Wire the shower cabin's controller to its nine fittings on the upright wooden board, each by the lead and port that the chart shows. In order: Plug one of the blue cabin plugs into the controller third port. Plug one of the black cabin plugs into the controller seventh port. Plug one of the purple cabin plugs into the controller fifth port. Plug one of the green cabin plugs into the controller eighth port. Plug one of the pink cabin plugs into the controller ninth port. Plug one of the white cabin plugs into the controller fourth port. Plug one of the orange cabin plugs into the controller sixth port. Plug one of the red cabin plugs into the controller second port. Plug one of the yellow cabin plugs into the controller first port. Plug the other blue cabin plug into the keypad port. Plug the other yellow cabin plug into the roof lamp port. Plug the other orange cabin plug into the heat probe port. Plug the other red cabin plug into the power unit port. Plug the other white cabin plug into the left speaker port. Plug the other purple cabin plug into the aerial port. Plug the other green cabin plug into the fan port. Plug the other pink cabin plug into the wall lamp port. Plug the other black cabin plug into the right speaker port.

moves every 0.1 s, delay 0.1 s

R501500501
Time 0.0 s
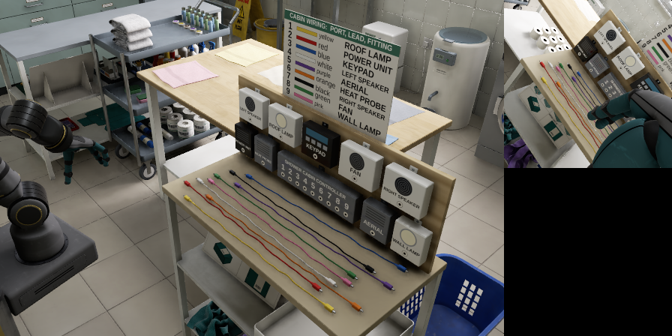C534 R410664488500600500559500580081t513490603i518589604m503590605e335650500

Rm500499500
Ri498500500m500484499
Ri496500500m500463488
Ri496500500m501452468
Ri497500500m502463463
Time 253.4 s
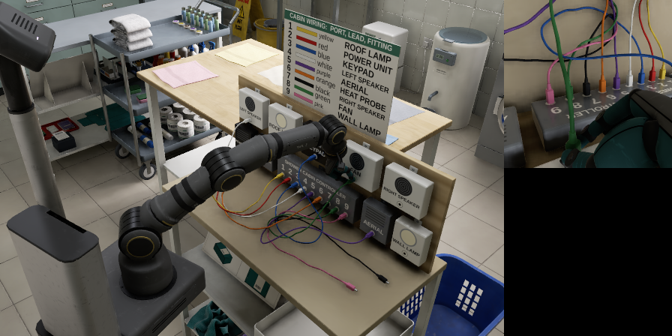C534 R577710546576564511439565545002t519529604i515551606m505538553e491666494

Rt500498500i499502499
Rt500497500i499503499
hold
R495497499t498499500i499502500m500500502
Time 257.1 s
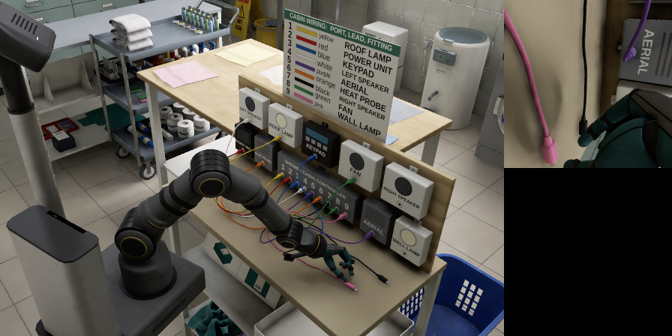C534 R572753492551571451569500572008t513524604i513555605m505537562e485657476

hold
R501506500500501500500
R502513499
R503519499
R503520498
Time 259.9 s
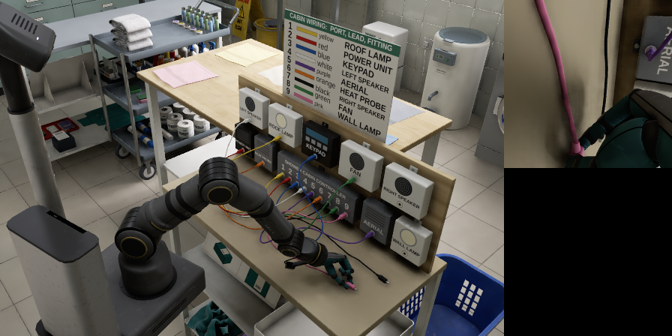C534 R574758492552569450568502573001t513529604i513548606m506537555e488661477

R506473503481485501500t501506498i501494498m500501498
R511476505476481502500t501505498i501495498m500500499
R514480506472479502500m500500501
R516483507470477502500
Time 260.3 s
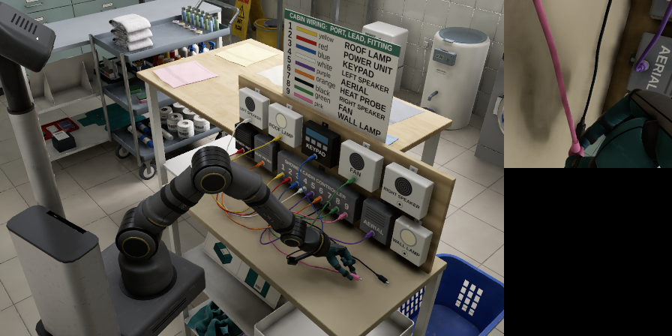C534 R576751492560559446556517581002t513528604i514549606m506537553e485658480

R517485507469477502500m500500502
R517486506469476502500
R518488506470477502500
R518491505470477502500
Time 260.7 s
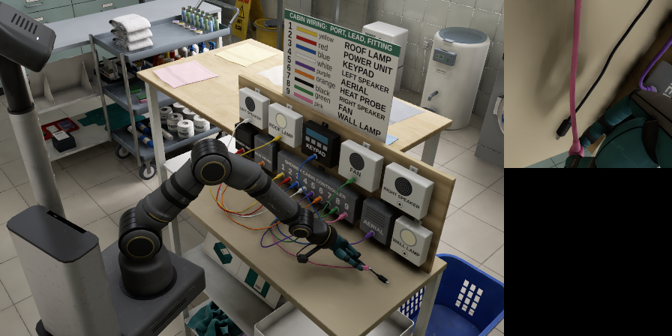C534 R582745495573541446534546582002t513528604i514549605m506537555e484657488

R519494504470477502500
R519498503469476502500
R520501502469476502500
R521505502469476502500
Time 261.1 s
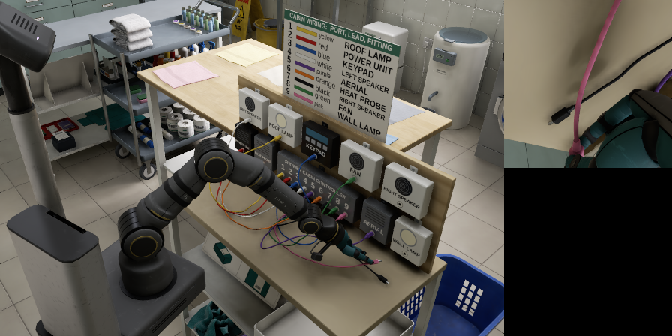C534 R588743496586525456513572568002t513528604i514549605m506537556e485660494

R522507502470476502500
R522508501470477502500
R523508502470477501500
R525509507472479501500
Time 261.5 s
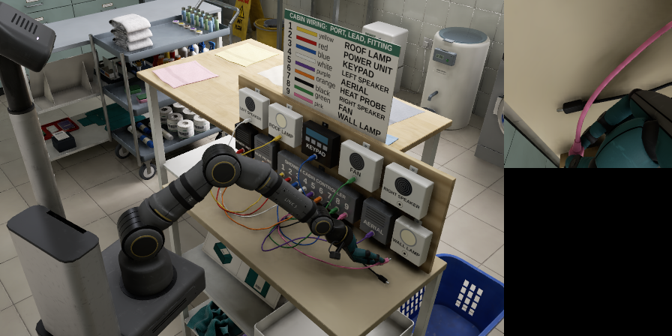C534 R596745498596513476496593537002t514528604i514549605m506537556e490667497

R528510512476481501500
R527509515482486501500
R523508514488490501500i500494498
R514505510t500507499i501492498
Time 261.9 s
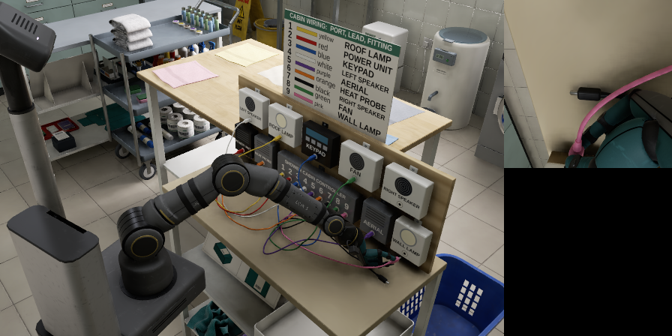C534 R605748503599510491491599513002t514529604i514549605m506537556e495676499

R507502506497498500500t500505499i501494499
hold
hold
hold
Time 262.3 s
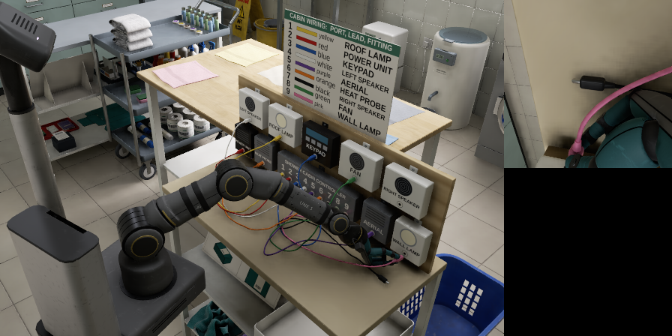C534 R607749504599510493491599511002t513529604i514549606m506537556e495678500

hold
R500501503
R500501505
R501501506
R502500504
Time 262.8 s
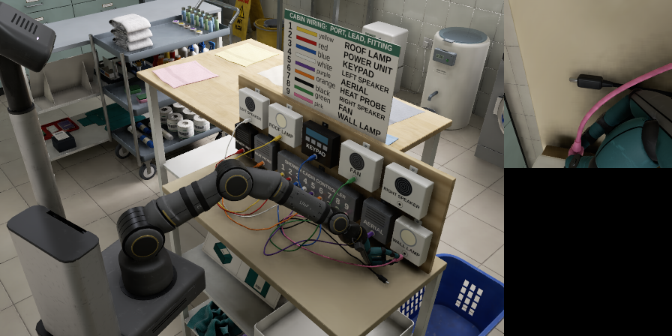C534 R607749505599510493491599511002t513529604i514549606m506537556e495679501

R503500504500499500500
R504500504
R505499503
R506499502
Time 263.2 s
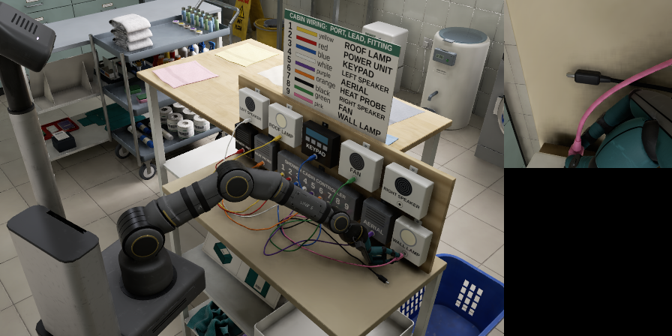C534 R607749506599510494491599511002t514529604i514549606m506537556e496680501

Ri501493498
Rt500506498i501492497
Rt500507498i501491497m500500499
R502499502t499509497i501490496m500500498
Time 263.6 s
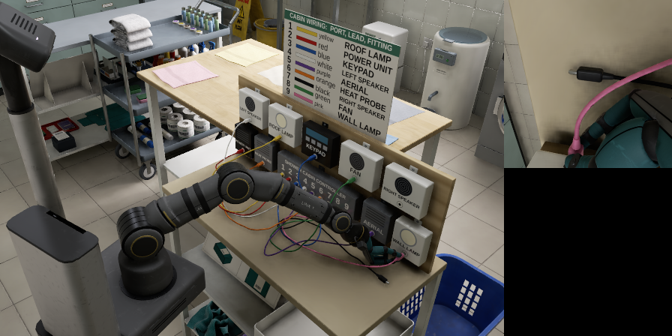C534 R608749506599510494491599511001t514529604i514549606m506537555e496681500

Rt499510497i501489496
Rt500511497i502488496
R503499502499500501500t501518493i504481491
R505498502497499504500t502528486i506472484e501506502
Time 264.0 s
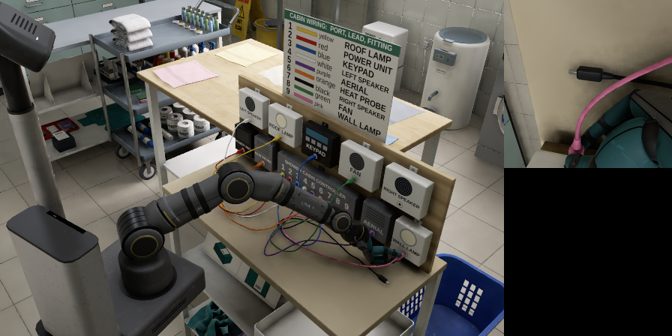C534 R608749506599510494491599511001t514529604i514549606m506537554e496681500

R506497503496499505500t502529485i506470482e503508501
R506497504495499506500
R505498504496499504500m500501499
hold
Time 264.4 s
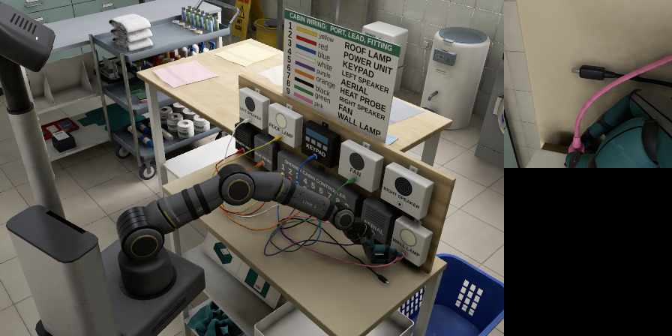C534 R609749507599515494486599506000t515531604i514548605m506537554e497683501

R504499503
hold
hold
R505499504499499501500
R506498505498499502500
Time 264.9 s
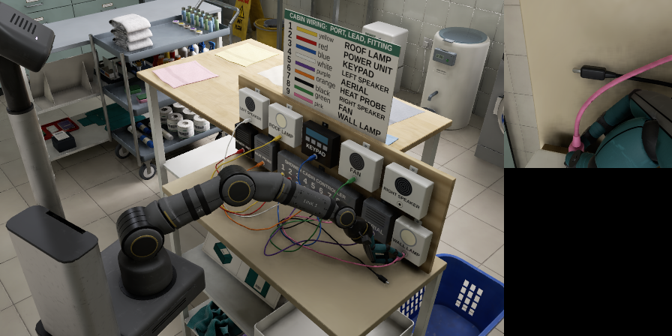C534 R609749507598516494484599504000t515531604i514548605m506538553e497683501

R507498506497499504500
R508497507497499504500
R509498508497499504500t499527486i506469482
R509498508
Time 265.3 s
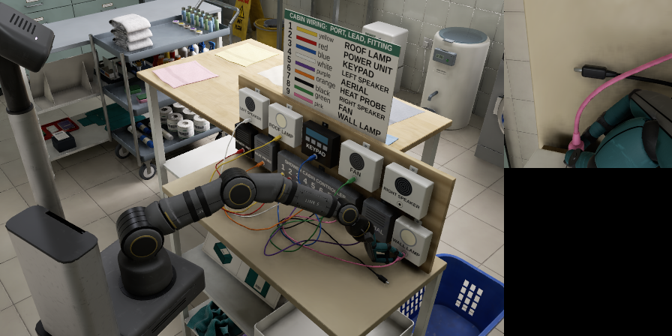C534 R610748508598520494480598501000t516531603i514549606m506538553e498686500

hold
hold
hold
Rt500527486
hold
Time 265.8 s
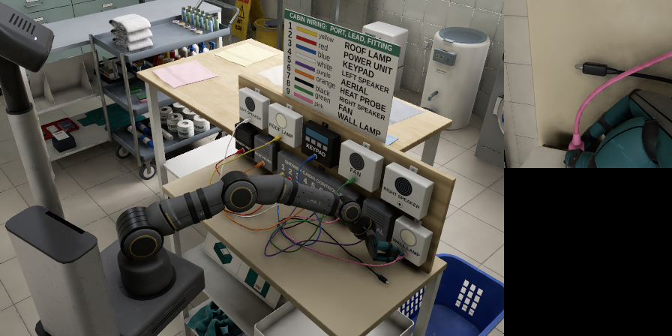C534 R610748508597522493478598499000t517532603i514549605m506538553e499688500

hold
R502499502t500520491i504477489
R499500499t499506498i501493498
R498500498t500499500i500501500
Rt500498500i500501500
Rt500498500i500501500
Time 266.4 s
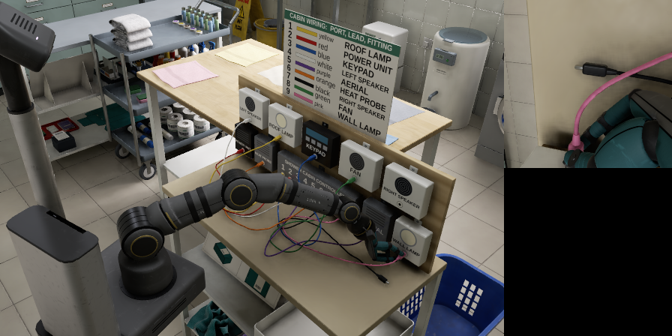C534 R610748507598521494479598500002t517530604i513551606m506538553e498685500

Rt500498500i500502500
Rt500498500i499503500
Rt500498500
Rm500500501
